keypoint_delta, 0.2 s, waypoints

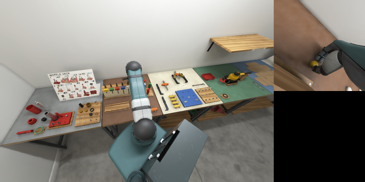R -86 840 751, 4 96 -28, -16 28 95, 21, tips 15 29 125, 21 64 125, 4 65 125. Base. Head -46 52. Camera 866, 0 79 62, 100 0 0

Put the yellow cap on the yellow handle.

R498506510500498496498501505t500501500 B500500500 E501500
